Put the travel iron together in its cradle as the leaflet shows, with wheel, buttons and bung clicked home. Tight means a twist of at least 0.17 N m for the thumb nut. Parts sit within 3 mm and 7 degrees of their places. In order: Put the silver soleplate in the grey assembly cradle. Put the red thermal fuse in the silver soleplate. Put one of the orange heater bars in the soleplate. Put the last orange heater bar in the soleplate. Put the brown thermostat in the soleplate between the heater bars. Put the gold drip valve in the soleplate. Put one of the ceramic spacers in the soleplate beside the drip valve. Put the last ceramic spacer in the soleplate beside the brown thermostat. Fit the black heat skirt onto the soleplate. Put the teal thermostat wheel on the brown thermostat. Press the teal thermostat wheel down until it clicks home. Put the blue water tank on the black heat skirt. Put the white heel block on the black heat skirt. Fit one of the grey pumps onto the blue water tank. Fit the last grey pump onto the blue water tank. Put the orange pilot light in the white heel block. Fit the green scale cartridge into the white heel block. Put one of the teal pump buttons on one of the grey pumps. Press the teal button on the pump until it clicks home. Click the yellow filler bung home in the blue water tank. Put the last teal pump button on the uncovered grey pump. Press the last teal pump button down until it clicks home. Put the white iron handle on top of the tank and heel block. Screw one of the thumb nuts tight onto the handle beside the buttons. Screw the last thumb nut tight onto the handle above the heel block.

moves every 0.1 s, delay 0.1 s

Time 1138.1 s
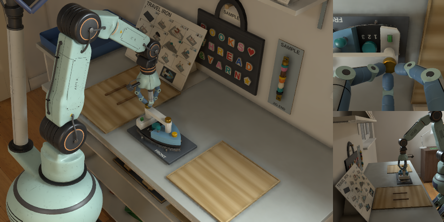C539 R485782614502600500487500599012t500487643i513513645m491505643e435670562

Ri491489494m506497497
Rt500506498i489489493m507496496
hold
R500500500500500500500t500507498i487487492m509495495
Rt500508497i486487491m510495494
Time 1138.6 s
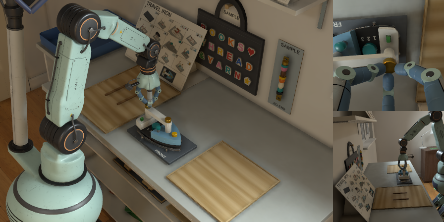C539 R485782614501600501488500599011t500487644i513512646m491505643e435670562

R499501500t500509496i485486490m510494493
Rt500510495i484486489m511494492
R500500500t500511494i483486488m512493491
hold
hold
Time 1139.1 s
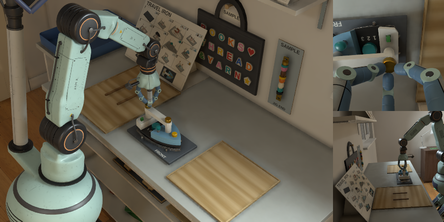C539 R485782614501600501488499599011t500486644i512512646m491504643e435670562

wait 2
Rt500509495i485488490m510495493
Rt500500499i495493496m501500499
Rt500492502i505499500m491506503
Rt500489503i508501501m487508504
Rt500488503i510501501
Rt500493502i508501502
Rt500499500i503500500
